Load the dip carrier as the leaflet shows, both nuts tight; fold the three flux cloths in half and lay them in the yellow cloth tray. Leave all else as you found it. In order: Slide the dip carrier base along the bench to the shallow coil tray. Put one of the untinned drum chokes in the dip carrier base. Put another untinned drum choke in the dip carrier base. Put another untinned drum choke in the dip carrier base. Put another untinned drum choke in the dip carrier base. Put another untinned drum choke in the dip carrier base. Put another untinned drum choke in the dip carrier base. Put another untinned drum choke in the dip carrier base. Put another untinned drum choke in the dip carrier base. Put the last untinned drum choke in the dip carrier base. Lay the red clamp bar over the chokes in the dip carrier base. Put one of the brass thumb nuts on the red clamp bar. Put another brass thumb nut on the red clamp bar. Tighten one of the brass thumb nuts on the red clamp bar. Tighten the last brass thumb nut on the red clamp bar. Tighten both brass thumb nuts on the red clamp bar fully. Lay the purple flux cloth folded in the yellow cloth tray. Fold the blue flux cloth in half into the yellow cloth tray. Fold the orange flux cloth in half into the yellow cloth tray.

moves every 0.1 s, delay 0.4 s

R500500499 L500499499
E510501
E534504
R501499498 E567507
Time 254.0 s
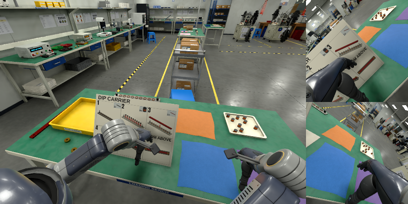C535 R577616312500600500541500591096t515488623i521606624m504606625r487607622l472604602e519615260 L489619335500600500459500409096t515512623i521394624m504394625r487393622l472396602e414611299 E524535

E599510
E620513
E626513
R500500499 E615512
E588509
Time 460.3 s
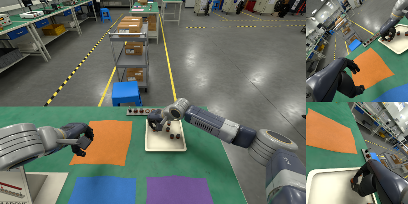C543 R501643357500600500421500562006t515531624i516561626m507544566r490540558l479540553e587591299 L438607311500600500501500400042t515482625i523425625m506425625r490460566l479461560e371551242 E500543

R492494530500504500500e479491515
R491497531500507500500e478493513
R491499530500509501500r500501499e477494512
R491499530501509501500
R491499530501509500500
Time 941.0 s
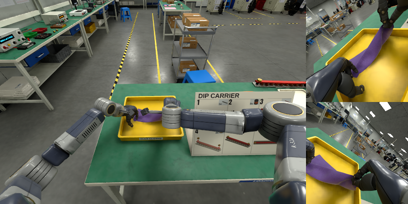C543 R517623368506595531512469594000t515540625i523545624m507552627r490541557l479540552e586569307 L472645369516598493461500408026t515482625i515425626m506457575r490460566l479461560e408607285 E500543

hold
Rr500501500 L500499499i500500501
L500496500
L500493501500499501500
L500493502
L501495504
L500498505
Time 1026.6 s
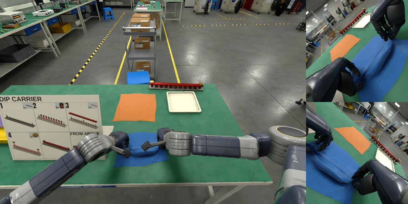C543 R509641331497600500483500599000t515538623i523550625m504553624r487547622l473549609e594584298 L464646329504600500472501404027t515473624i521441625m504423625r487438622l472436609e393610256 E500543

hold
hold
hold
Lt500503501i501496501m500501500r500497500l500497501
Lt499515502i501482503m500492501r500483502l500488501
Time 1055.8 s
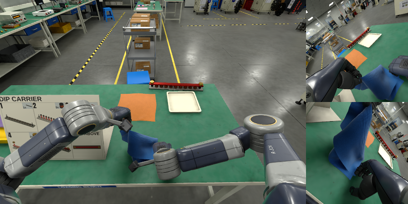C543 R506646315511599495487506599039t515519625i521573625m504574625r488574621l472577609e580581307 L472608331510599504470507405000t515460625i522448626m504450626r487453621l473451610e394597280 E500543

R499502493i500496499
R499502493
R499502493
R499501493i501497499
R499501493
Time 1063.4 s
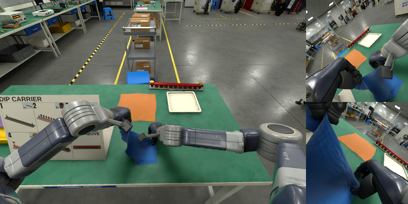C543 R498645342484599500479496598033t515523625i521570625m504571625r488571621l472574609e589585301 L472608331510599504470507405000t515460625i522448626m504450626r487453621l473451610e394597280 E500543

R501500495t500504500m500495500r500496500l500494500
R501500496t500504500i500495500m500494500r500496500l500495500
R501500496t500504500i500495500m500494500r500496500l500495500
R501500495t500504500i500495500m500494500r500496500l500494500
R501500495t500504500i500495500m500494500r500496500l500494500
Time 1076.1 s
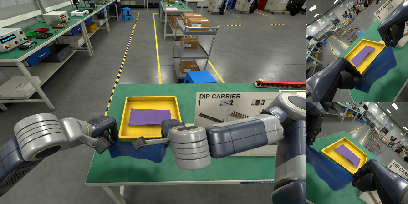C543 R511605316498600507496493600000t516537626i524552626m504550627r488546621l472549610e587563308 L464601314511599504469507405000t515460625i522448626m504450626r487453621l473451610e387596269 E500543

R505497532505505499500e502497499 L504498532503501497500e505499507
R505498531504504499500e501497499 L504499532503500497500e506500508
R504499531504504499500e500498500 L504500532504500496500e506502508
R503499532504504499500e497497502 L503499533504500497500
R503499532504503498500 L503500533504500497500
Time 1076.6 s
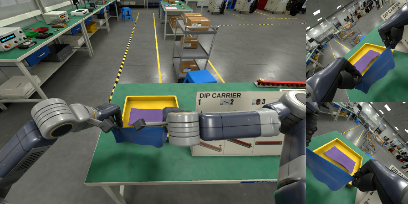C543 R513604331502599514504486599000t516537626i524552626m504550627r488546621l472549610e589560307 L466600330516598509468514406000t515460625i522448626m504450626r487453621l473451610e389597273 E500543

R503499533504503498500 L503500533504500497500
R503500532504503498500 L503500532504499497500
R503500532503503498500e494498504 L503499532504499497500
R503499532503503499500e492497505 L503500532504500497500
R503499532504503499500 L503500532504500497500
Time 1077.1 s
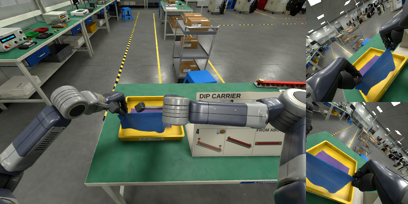C543 R515604349506598520510479597000t516537626i523552626m504550627r488546621l472549610e588558307 L468600348522597514469521407000t515460625i522448626m504450626r487453621l473451610e393597278 E500543

R503500532504503498500 L503500532504500497500
R502500532 L502500533e508492515
R501501532501501500500 L501501533e508488518
R501501532 L501501532e510489518
R501501532 L501501532e513490518
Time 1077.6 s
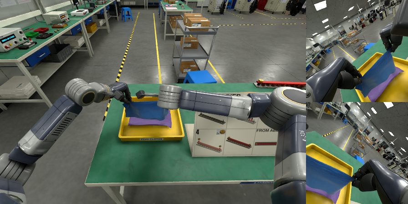C543 R517604368511596526515473595000t516537626i523552626m504550627r488546621l472549610e584559309 L469601367527594520470528409000t515460625i522448626m504450626r487453621l473451610e398597284 E500543

R501501532 L501500533e514489518
R501501533 L501501533e515488519
R501500533 L501501532
R501500532 L501501531
R501501527e483501504 L501500527
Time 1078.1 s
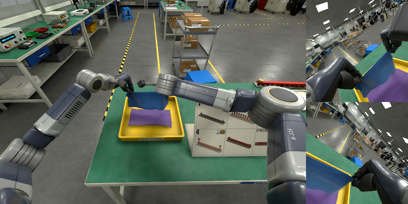C543 R517605387513595527517471594000t516537626i523552626m504550627r488546621l472549610e577560312 L470602385528594522470530409000t515460625i522448626m504450626r487453621l473451610e403592293 E500543

R501501522e483500504 L501500522
R500499516 L501500516
R500499510 L500499511
R500500505 L500499505
hold
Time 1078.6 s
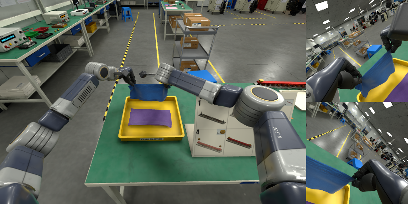C543 R518606405513596527517471594000t516537626i523552626m504550627r488546621l472549610e568561314 L471603403528593522470530409000t515460625i522448626m504450626r487453621l473451610e412585302 E500543

L501499498
hold
hold
hold
hold
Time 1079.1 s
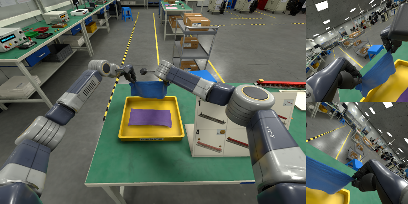C543 R518606410513595527517471594000t516537626i523552626m504550627r488546621l472549610e564561315 L471603409528593522471530409000t515460625i522448626m504450626r487453621l473451610e416583305 E500543

hold
hold
hold
hold
hold
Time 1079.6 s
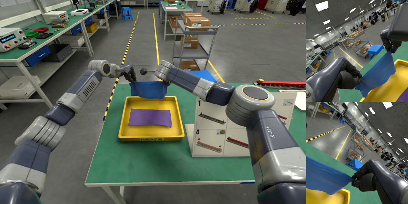C543 R518606410512595527517471594000t516537626i523552626m504550627r488546621l472549610e564561315 L471603409528593522471530409000t515460625i522448626m504450626r487453621l473451610e416583305 E500543

hold
hold
R500496505 L500498506500499500500
R500494513 L499498514
R500496519 L499499519
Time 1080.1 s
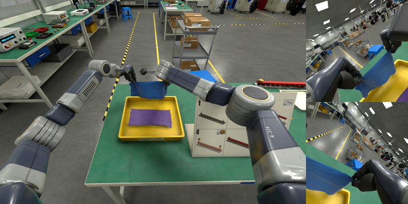C543 R518606410512595527517471594000t516537626i523552626m504550627r488546621l472549610e564561315 L471603409528593522471530409000t515460625i522448626m504450626r487453621l473451610e416583305 E500543

R500500522 L500501522
R500506522 L500505522
R501510520 L500510520
R501514515 L500514515
R501517509 L501517508
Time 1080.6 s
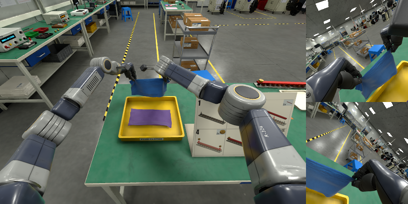C543 R518605417512595527517471594000t516537626i523552626m504550627r488546621l472549610e559561316 L470603416528593522471530409000t515460625i522448626m504450626r487453621l473451610e420580308 E500543

R501517500 L500518500
R501515493 L500516493
R502512486 L500513485
R501509479e533503502 L501509479e476520488
R502506475e534500499 L501506476
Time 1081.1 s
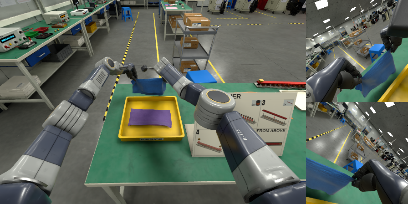C543 R518613426512596527517472594000t516537626i523552626m504550627r488546621l472549610e541565315 L471611425528593522471530409000t515460625i522448626m504450626r487453621l473451610e434575313 E500543

R502504475e526501499 L501505475
R501504477e521501497 L501505476
R501505478 L501505477
R501506479 L501506479
R501506481 L501507480
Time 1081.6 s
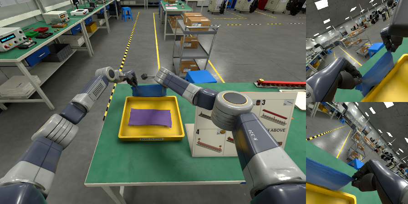C543 R518618418512595528517470594000t516537626i523552626m504550627r488546621l472549610e554567316 L471617416528593523472531409000t515460625i522448626m504450626r487453621l473451610e424584308 E500543

R501508482 L501508481
R501509482 L500509482
R501509483 L501510483
R501510483e507502498 L501510483
R501511484 L501511484
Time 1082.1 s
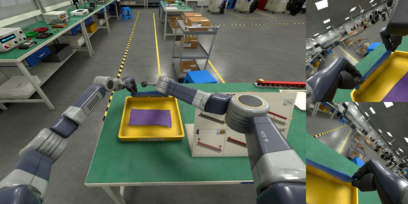C543 R518622407512595528517471594000t516537626i523552626m504550627r488546621l472549610e565568314 L471621405528593523472531409000t515460625i522448626m504450626r487453621l473451610e415593301 E500543

R501511485 L501511484
R501511484 L500511484
R501511485 L501512484e496509489
R501511485 L501512485e496508490
R501511485 L500511486
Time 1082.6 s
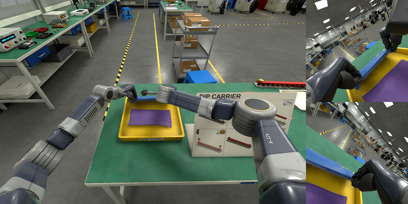C543 R519628398512595528517471594000t516537626i523552626m504550627r488546621l472549610e570570313 L471627397528593522471530409000t515460625i522448626m504450626r487453621l473451610e412600294 E500543

R501511487 L501511486
R501511487 L501511486
R501510487 L501511486
R501509487 L500509487
R500507488e503503498 L500508488
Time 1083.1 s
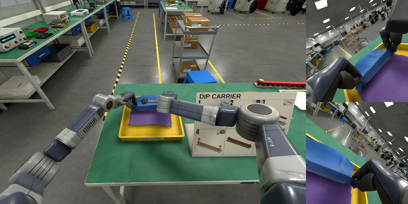C543 R519634391512595528517471594000t516537626i523552626m504550627r488546621l472549610e574574311 L471634389528593523472530409000t515460625i522448626m504450626r487453621l473451610e410606288 E500543

R500506489e502501499 L501507489
R501504491 L501505490
R501504492 L501503492
R501502494 L500502494
L500501496
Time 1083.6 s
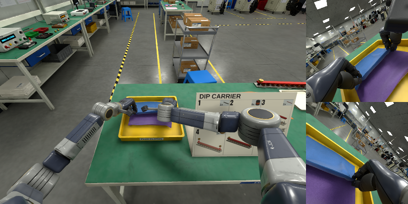C543 R519639384512595528517471594000t516537626i523552626m504550627r488546621l472549610e576577310 L471639382528593522471530409000t515460625i522448626m504450626r487453621l473451610e409611281 E500543

hold
R500500499
hold
hold
R501499498r500501500 L500500498t502479492i498513495m500506497
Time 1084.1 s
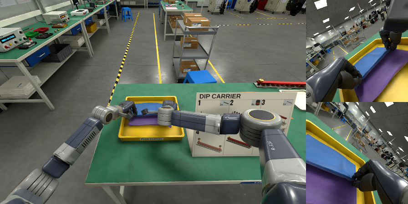C543 R519641382512595527517471594000t516537626i523552626m504550627r488546621l472549610e577578309 L472641379528593522471530409000t515460625i522448626m504450626r487453621l473451610e410614278 E500543

R501500497t501516494i497494497m500498497r499506501l499505500 L500501497t501487495i499507497m500500498r500495501l498495500
R500501497t500500498i498506500m500511500r500510500l499512501 L501501497t500503499i500491501m500490500r500489501l498489501
R500501497t500489498i499515500m500515499r500520501l500522501 L500500497t500513499i499485500m500486499r500478502l500481500
R500500497t500488498i499518499m500513499r500516500l501516500 L500500497500501500500t500516499i499484499m500487499r500483500l500486500
R500499497t500488500m500510499r500511500l501508499 Lt500513500m500490500l501493499
Rt500495500i500506499r500504499l501503499 L500499498i500496499l501495499
Ri500501500m500503500r500502500 Lt500501500
R501499498 L501498498
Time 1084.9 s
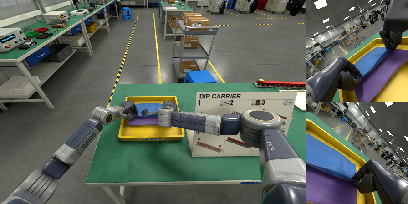C543 R519642381512595527517471594006t515536624i521556627m504559626r488557622l471561611e577579309 L472642379528593522471530409006t515463624i522442626m504442625r487442623l471440610e410614277 E500543

R501498497 L501498497
R501498495 L500498495
R500498493 L500498493
R500497491 L501497491
R500496490 L501496490
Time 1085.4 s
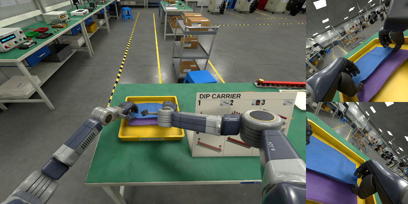C543 R519641380512595527517471594029t515525624i521568625m504569625r487569622l472571610e578579309 L472641378528593522471530409028t515475624i521432625m504432625r487431622l473430609e409614277 E500543

R501494490 L500494490
R501492491 L500492490
R500490491e504493500 L500490491
R500489492e503491501 L500489492
R500488494 L501488493
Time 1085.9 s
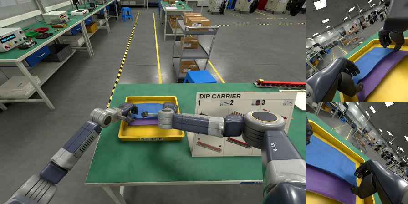C543 R519640377512595527517471594029t515525624i521568625m504569625r487569622l473571610e579579308 L472640374528593522471530409028t515475624i521432625m504432625r487431622l473429609e409616274 E500543

R500489494 L501489494
R501491496 L500490497e496496502
R501493498 L500493498e496496503
R500496499 L500496498e498498502
R500498499 Le499499501
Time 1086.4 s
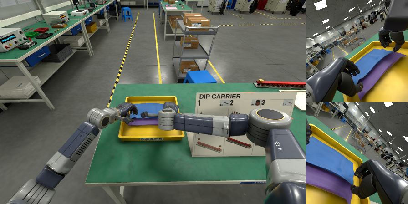C543 R519635373512595528517471594029t515525624i521568625m504569625r487569622l472571610e581576308 L472635370528593522471530409028t515475624i521432625m504432625r487431622l473429609e409617272 E500543

hold
hold
R500498495500499501500t500496500i500505500m500505500r500505500l500505500 L500498496t500505500i500495500m500495500r500495500l500495500
R500495489499498501500t500487500i500513500m500513500r500512500l501511500 L499495491t500513500i500487500m500487500r500489500l500489500
R499492484499496501500t500479500i500521500m500521500r500516500l500520499 L499492486499499501500t500519500i500481500m500483500r500482500l500481500
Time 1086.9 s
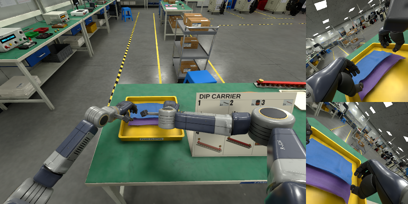C543 R519632372512595527517471594029t515525624i521568625m504569625r487569622l473571610e582575308 L472632369528593522471530409028t515475624i521432625m504432625r487431622l473429609e407615272 E500543

R499490480498495501500t500475500i500525500m500523500r500521501l500523496 L498491482498499502500m500485500r500487500
R499487474497495502500t500476499i500525499m500524500r500523500l500519494e513492495 L497489478497499503500m500492500r500491499
R498485470497494502500t500483499m500517500r500518499e514491494 L496487474497499503500t500503500i500498500
R498485469497493502500r500511499l499507496e514492493 L496485473497499503500
R498485469497493502500t500497499r500506499l499504498e515493492 L497485473497499503500
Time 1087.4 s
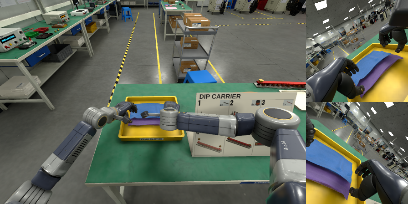C543 R519631368510596527514472595053t515513624i521581626m504581625r487580622l473584610e585574307 L471631366528594522471530409051t515486624i521420625m504420625r487420622l472417610e407616270 E500543

R498485469496493502500e512492493 L496486473497499503500
R498486470496493502500e512492493 L496486473497499503500
R500488471496491501500e512492491 L496487473496499502500
R501489472496489499500 L496488472496498503500
R502490471496489499500 L496490471496497504500
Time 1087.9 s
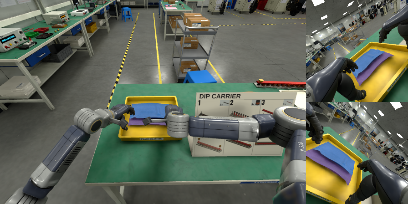C543 R518623352504597523503477597096t515488623i521606624m504606626r487605622l472604603e592570303 L469624353522596517472523407067t515494624i521412625m504412625r487412621l473409609e405617266 E500543

R502490471496489499500 L496490472496497503500e494495500
R502490472496489499500 L495490472496497503500
R501491472496489499500e513490489 L495490472496497504500
R501491472496489499500e513488489 L496490472497497503500
R501490472495489499500e512489488 L496490472497497503500e498498503
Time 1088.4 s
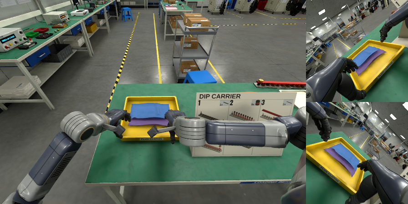C543 R517617336500599516486485598096t515488623i521606624m504606626r487607621l472604602e600566298 L466617337516598512474516405067t515494624i521412625m504412625r487411621l473409609e403617264 E500543

R502490472495489499500e512491487 L496490471496497504500e496492510
R502491472496489500500e511491487 L496490472496497504500e493489514
R501492476497490500500 L496491476496498503500e490486513
R500493480497492499500 L497493480497498502500e487483512
R501495485497495499500 L498495484498499502500e489484510
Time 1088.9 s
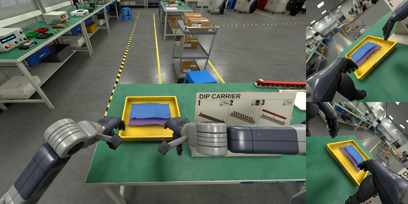C543 R518612321499600508465493594096t515488623i521606624m504606626r487607621l472604602e607560292 L464612322510599507480509402067t515494624i521412625m504412625r487411621l473410609e401615264 E500543

R500497489498496500500 L498497489498499501500e492487507
R500498494 L499498494
hold
hold
hold
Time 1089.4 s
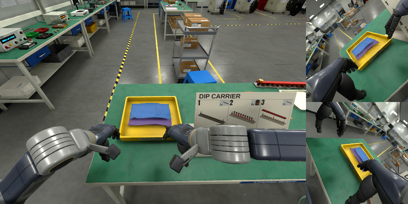C543 R519608309500600501450499587096t515488623i521606624m504606626r487607621l472604602e611556287 L461608310504600502484503401067t515494624i521412625m504412625r487411621l473410609e396607270 E500543

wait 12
B500499500
B500496500
B501491500
B501485500
B501478500
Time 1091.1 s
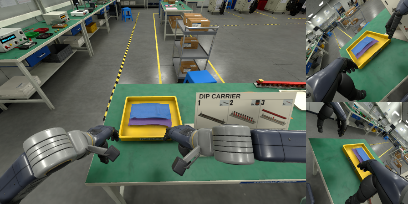C543 R519607307499600501449499586096t515488623i521606624m504606626r487607621l472604602e612556286 L461607309504600501484501401067t515494624i521412625m504412625r487411621l473410609e395605271 E500543

L503499499500500501500 B501472501
B502468501
B503463501
B503458500
B503453501
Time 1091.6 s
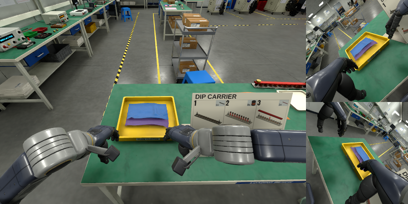C543 R519607307500600500449499586096t515488623i521606624m504606626r487607621l472604602e613556286 L461608309505600501484501401067t515494624i521412625m504412625r487411621l473409609e396605271 E500543

B503449501
B503444501
B503441500
B503438501
B504435501
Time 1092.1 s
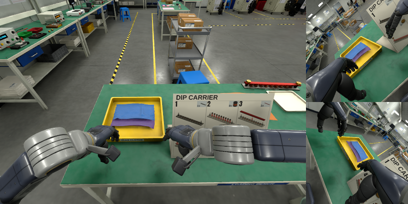C543 R519607307500600500449499586096t515488623i521606624m504606626r487607621l472604602e612556286 L461608309504600501484501401067t515494624i521412625m504412625r487411621l473410609e395605271 E500543

B504433501
B504431501
B504429501
B505428501
B505428501
